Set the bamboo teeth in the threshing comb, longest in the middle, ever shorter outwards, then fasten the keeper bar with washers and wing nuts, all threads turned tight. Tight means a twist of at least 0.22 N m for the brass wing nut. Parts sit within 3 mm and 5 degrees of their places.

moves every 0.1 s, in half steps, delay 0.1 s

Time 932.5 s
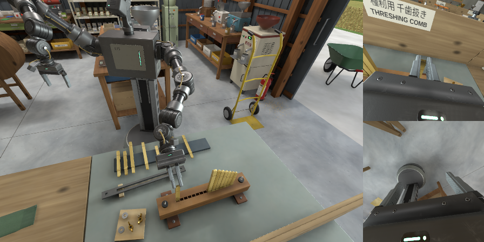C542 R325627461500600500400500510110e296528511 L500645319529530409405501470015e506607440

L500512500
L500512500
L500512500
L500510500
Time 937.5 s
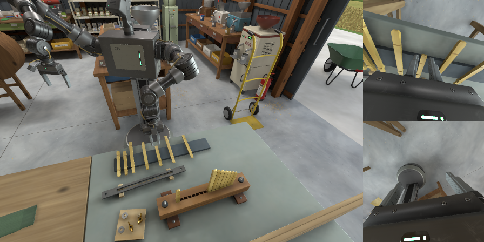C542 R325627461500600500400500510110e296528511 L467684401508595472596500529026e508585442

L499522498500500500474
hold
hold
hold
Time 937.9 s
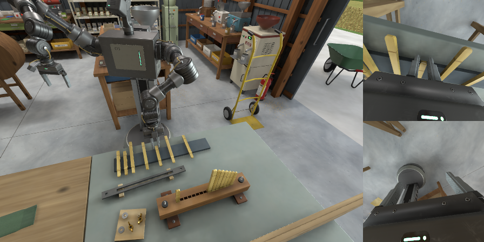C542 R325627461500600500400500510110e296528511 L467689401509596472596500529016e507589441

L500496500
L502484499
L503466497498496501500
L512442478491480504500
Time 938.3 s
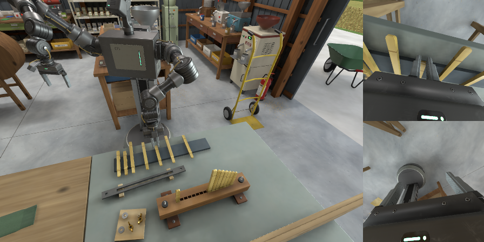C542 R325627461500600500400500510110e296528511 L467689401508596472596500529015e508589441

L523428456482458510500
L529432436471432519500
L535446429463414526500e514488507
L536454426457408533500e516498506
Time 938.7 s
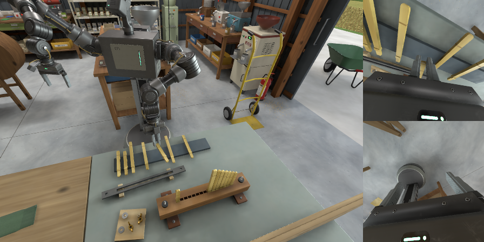C542 R325627462500600500400500510110e296528511 L470676393511593464584511553015e511583443

L537454424453408539500e518504506
L536456426451410544500
L536456426449412549500
L536454426447416555500
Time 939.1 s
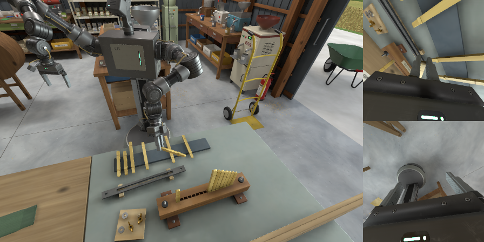C542 R325627461500600500400500510110e296528511 L478667378517582446532547582015e514584444

L536454426447420559500
L536454426445424564500
L536454426443428567500e520530507
L535454427443434571500e521528509
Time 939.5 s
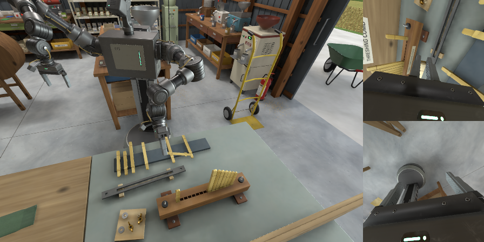C542 R325627461500600500400500510110e296528511 L485658364522567429465573559015e518589445

L535454427442440574500e522530510
L535454427441444577500
L536452426440450579500
L541450422441456581500
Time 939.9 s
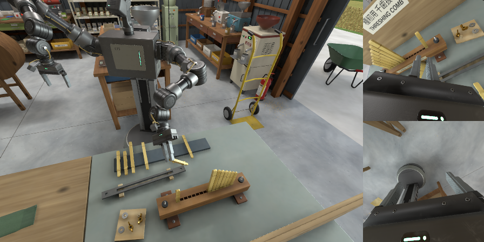C542 R325627461500600500400500510110e296528511 L492649349526549417417555506015e522595446

L543446415443464576500e503532501
L544452403460478554500e473514487
L538464399477490527500
L525486420
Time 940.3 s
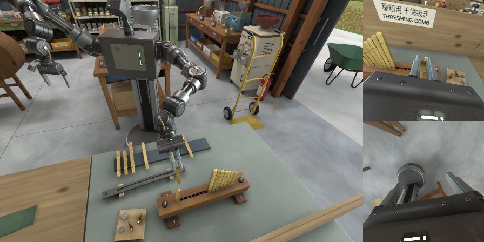C542 R325627461500600500400500510110e296528511 L501640332529532410405505471015e522602446

L511508450
L503516477
L499516492
L499510498500502500500
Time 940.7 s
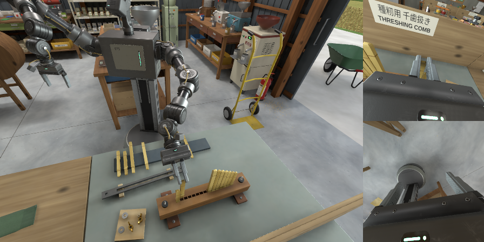C542 R325627461500600500400500510110e296528511 L505639321530529409405501469015e512604442

hold
hold
hold
hold
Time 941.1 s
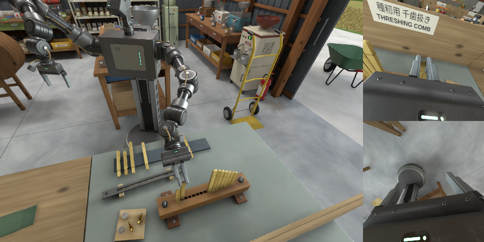C542 R325627461500600500400500510110e296528511 L505641320529529409405501470015e511605442

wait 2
L497500499
L497500497501500497500
L497504497
L499506498
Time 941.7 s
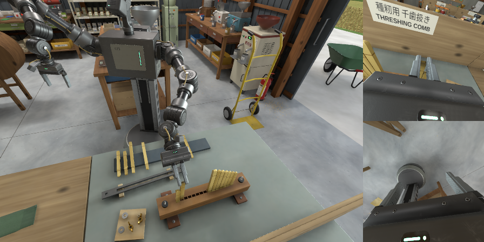C542 R325627461500600500400500510110e296528511 L504641320529529409405501470015e511605442

L500510500
L500512500
L500514500
L500512500
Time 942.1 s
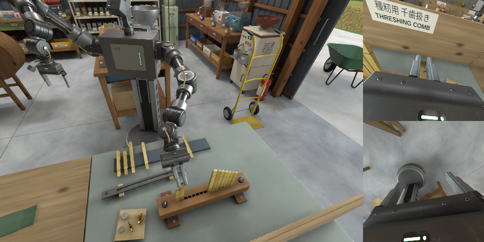C542 R325627461500600500400500510110e296528511 L504642320529530409405502470015e510606441

L500512500
L500512500
L500512500
L500512500
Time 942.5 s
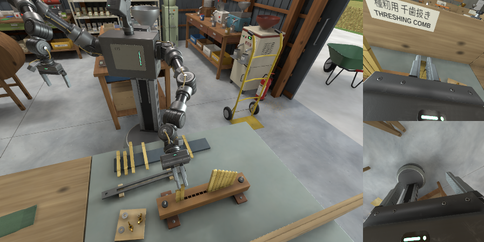C542 R325627461500600500400500510110e296528511 L504645320529530409405502470015e509608441

L501512502
L501512502
L500512500
L500512500
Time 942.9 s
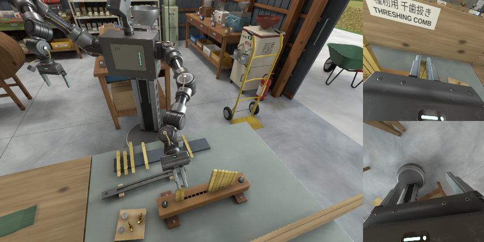C542 R325627461500600500400500510110e296528511 L504647320529529409405502470015e508610441

hold
hold
hold
L500500500500500500511
hold
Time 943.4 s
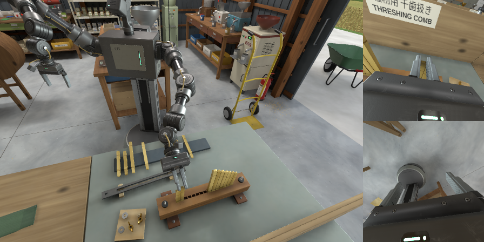C542 R325627461500600500400500510110e296528511 L504649320529530409405502470015e508611441

hold
hold
hold
hold
hold
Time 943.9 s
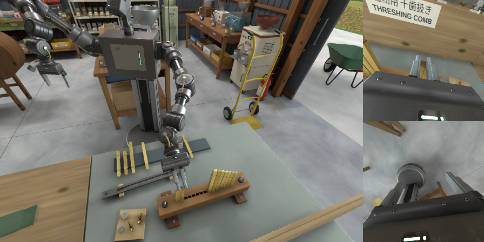C542 R325627461500600500400500510110e296528511 L504649320529530409405502470015e508611441

hold
L499498503
L495498515
L485498532501500497500e534484509
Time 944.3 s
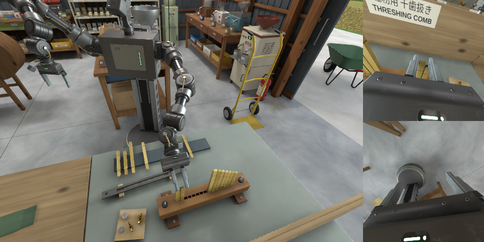C542 R325627461500600500400500510110e296528511 L504649320529530409405502470026e508611441

L464504554508504488500e542478513
L441512570518510475500e534474509
L423522575535522453500e512468502
L417528571548532434500e484464492
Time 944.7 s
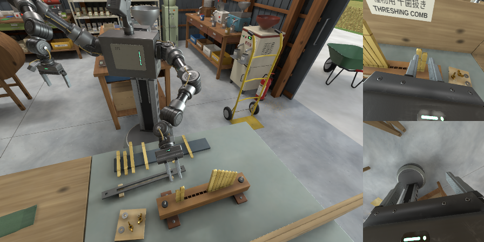C542 R325627461500600500400500510110e296528511 L496651331529533410404515475026e515607443

L417530567558542421500e462456481
L419532566560548421500e447454481
L421530565559554423500
L421530565558558426500
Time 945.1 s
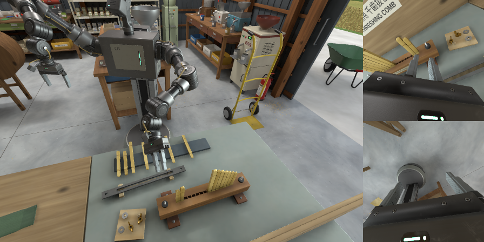C542 R325627461500600500400500510110e296528511 L480657344525552418424563516026e510599441

L421530565557564429500
L421530565556568431500
L421530565555572436500
L421530565555576440500
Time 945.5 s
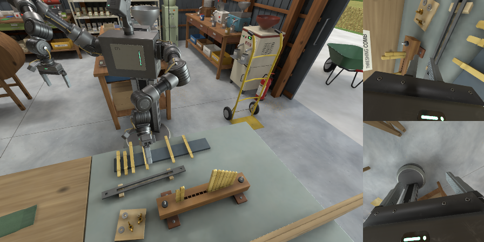C542 R325627461500600500400500510110e296528511 L465662357521569431477572565026e499592438

L421530565553580445500e433472495
L423530565550582449500e430472499
L421530565548586454500
L421528565546590459500
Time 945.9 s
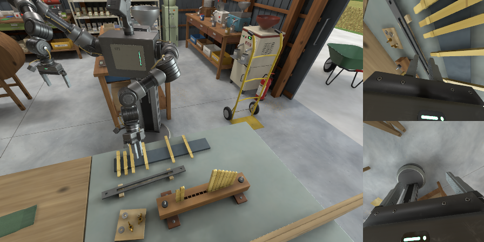C542 R325627461500600500400500510110e296529511 L449668370516584448542542581026e485586437

L421530565544594464500
L421530565542592470500
L421536565533574480500
L426542561523552488500
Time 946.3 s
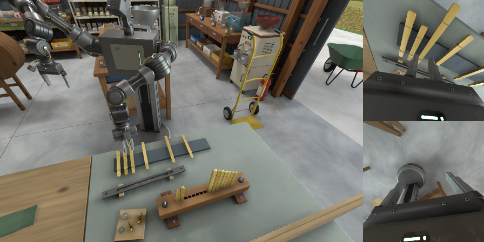C542 R325627461500600500400500510110e296529511 L434674383510593466589507545026e473584438

L448544546512528493500
L473538524
L490524508
hold
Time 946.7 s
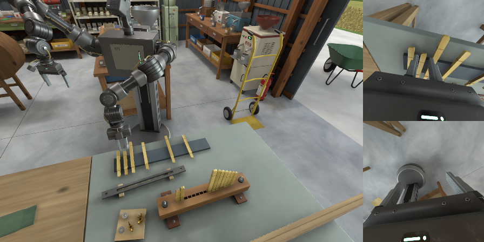C542 R325627461500600500400500510110e296529511 L424682391509595472596499529026e465588438

hold
hold
L500518500e498504501
L502536499
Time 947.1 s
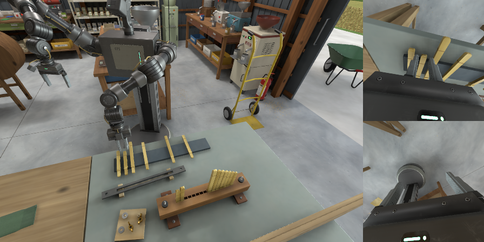C542 R325627461500600500400500510110e296529511 L424683391509595471596500530026e464589438

L502536499
L502522499501500502474
hold
L500502500500500500500
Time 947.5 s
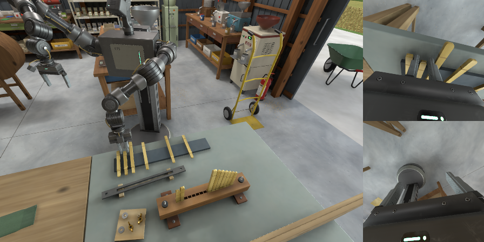C542 R325627461500600500400500510110e296528511 L424689390508596472596500530017e463592438

hold
L500496500
L500482500
L506464498498496501500
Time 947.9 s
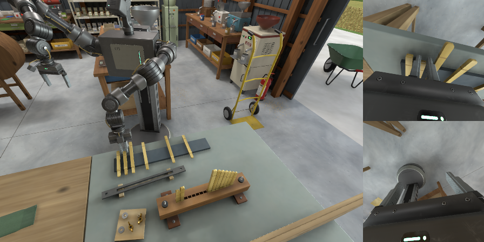C542 R325627461500600500400500510110e296528511 L424688390509596472596500530015e463592438

L529442481493482503500
L555426462484462509500
L576430444473436518500
L587442438462414529500
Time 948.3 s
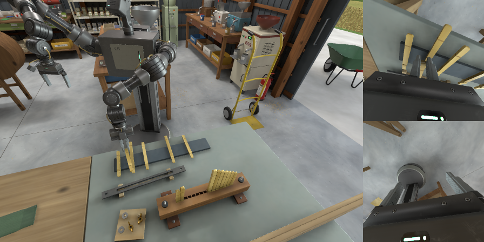C542 R325627461500600500400500510110e296528511 L431677385510594466589506545015e469586438

L590450434455402536500
L588450435452402542500e572498500
L587450438450406547500e568500502
L586448436447410550500e567504505
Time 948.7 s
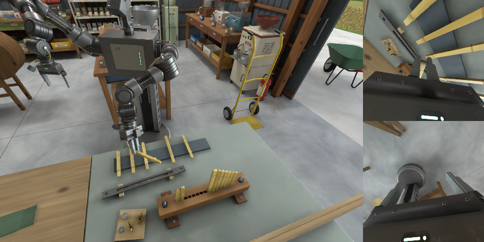C542 R325627461500600500400500510110e296528511 L448667373516584448539543581015e484585438

L589450437446414557500e571512505
L589450437446418562500e573518509
L589452437443422567500e574522512
L588450435442428570500e573526515
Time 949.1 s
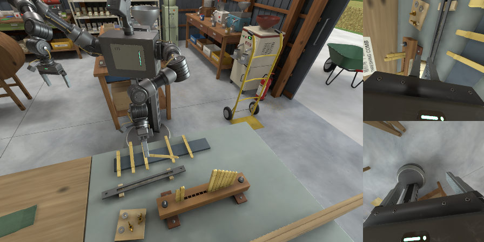C542 R325627461500600500400500510110e296528511 L466657360521569430471572562015e498586439

L588448435440434575500e577526518
L587450438440438579500
L589448439439444582500
L589450439439450582500
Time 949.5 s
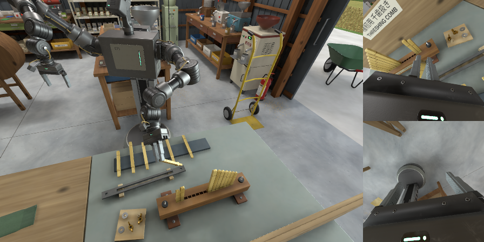C542 R325627461500600500400500510110e296528511 L483647348526550417418556508015e512592442

L593446433444460578500e559528521
L595444428449468569500e539520516
L585452417467482544500e503512503
L566470414484494520500e470508484
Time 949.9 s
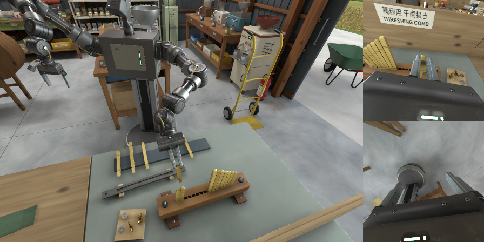C542 R325627461500600500400500510110e296529511 L502637334529532410404506471015e523598446

L538492430
L515512457
L500520480499502498500
L498516494
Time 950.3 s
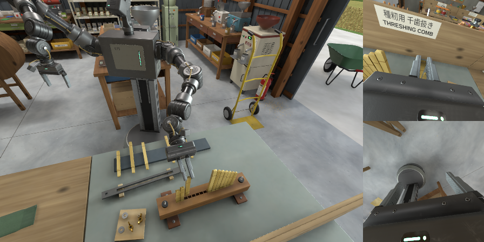C542 R325627461500600500400500510110e296528511 L509636322529530409405501470015e517600444

L498510501
hold
hold
hold
